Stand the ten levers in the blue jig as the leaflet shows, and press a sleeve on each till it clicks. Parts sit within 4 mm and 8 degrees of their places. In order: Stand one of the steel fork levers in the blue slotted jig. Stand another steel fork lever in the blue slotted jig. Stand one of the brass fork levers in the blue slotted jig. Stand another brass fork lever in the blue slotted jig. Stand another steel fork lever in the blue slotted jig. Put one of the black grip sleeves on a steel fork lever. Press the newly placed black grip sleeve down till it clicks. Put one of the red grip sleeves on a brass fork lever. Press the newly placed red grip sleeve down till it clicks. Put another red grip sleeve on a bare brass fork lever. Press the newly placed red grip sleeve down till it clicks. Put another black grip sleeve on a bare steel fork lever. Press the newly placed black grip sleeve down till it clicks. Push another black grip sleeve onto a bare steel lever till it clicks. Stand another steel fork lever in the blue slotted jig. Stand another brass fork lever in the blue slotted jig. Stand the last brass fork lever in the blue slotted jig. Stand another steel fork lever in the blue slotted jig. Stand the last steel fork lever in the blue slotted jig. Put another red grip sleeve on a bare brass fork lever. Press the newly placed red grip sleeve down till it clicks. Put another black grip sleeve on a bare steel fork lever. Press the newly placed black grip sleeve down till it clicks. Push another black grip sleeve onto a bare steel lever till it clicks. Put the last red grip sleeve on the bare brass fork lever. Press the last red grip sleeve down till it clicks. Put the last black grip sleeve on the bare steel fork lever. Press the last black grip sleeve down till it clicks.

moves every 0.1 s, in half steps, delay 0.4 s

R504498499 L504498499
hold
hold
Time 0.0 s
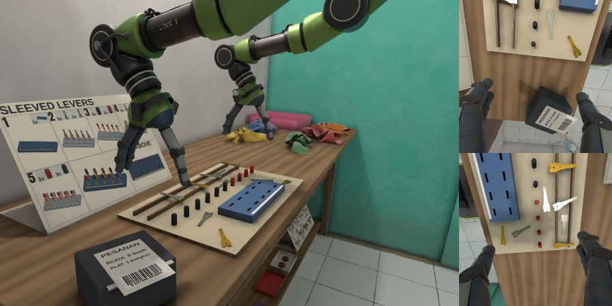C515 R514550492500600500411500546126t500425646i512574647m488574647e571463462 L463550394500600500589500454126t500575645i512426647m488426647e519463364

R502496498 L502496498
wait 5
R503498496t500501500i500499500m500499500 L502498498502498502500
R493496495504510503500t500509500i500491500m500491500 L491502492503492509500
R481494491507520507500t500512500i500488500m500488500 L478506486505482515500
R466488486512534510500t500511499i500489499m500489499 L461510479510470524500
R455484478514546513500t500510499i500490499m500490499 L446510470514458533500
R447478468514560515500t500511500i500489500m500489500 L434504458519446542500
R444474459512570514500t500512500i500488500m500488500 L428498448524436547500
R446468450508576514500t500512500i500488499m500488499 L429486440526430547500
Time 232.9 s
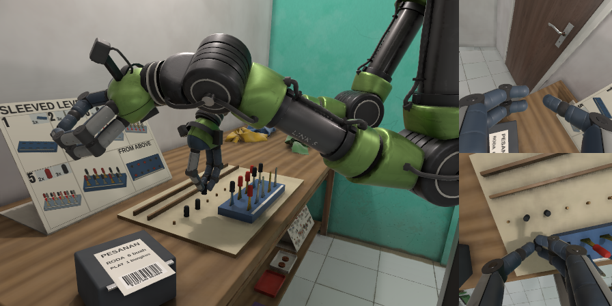C515 R488565424499600500559501581001t500491645i512509646m488510647e582526453 L440525357416551481461468587020t500519630i512482631m488482630e574532363

R575470534
R547488521
R526500511
R513508504
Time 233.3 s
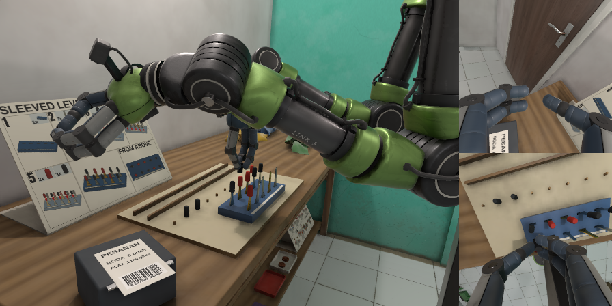C515 R508555433499600500559501581001t500491645i512509646m488510647e599531457 L440525357416551481461468587020t500519630i512482631m488482630e574532363

R506508501
R504508501
hold
hold
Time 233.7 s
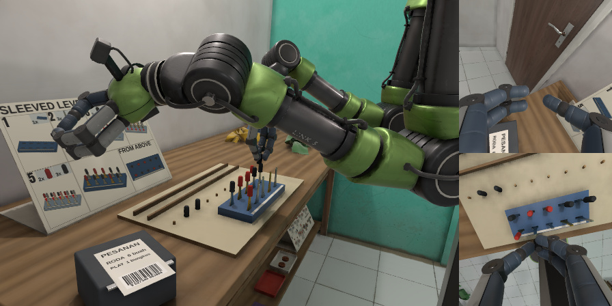C515 R518552438500600500559500581001t500491645i512509646m488510647e607532458 L440525357416551481461468587020t500519630i512482631m488482630e574532363

hold
hold
R501512494
R500526490
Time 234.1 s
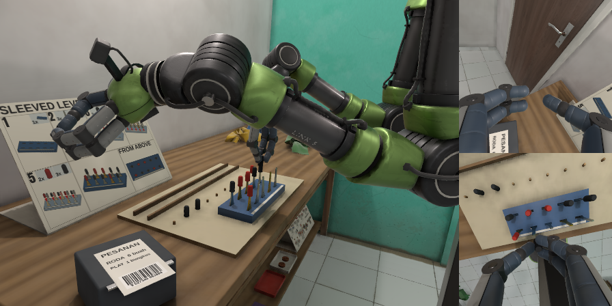C515 R519553438500600500559500581001t500491645i512509646m488510647e608532458 L440525357416551481461468587020t500519630i512482631m488482630e574532363

R500538488
R500542490
R501536494
R501528496
R502520498
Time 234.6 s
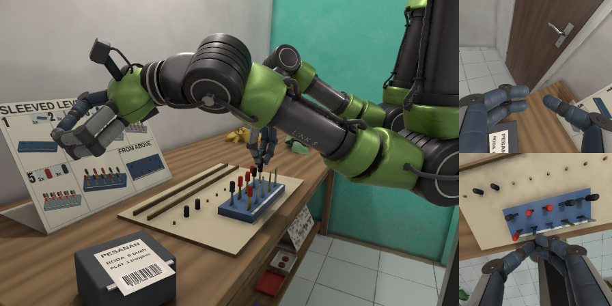C515 R519555437500600500559500581001t500491645i512509646m488510647e608532458 L440525357416551481461468587020t500519630i512482631m488482630e574532363

R502518498
R502518500
R500520502
R498522502
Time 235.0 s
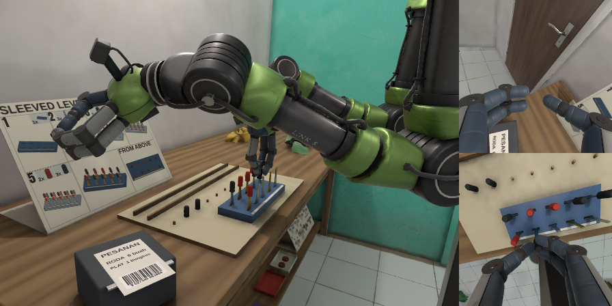C515 R518561436500600500559500581001t500491645i512509646m488510647e610533458 L440525357416551481461468587020t500519630i512482631m488482630e574532363

R498522502
R500516502
hold
Ri500499500
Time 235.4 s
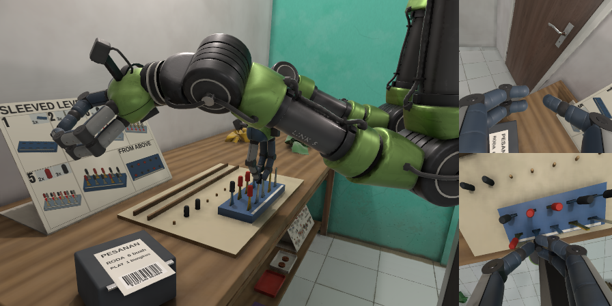C515 R518564436500600500559500581001t500491645i512509646m488510647e611533458 L440525357416551481461468587020t500519630i512482631m488482630e574532363

hold
hold
R502498500t500502500m500497499
R502496500t500499500i500499500m500499500
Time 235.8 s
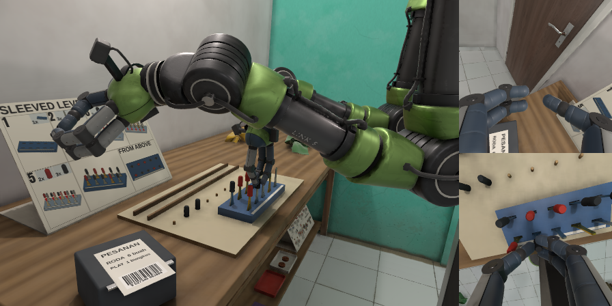C515 R518567436500600500559500581001t500491645i512508646m488510647e611533458 L440525357416551481461468587020t500519630i512482631m488482630e574532363

R502494500t500499500i500501500m500502500
R502492500t500498500i500503500m500503500
R502492500500498500500t500497500i500505500m500504500
R502490500500496500500t500493500i500509500m500508500
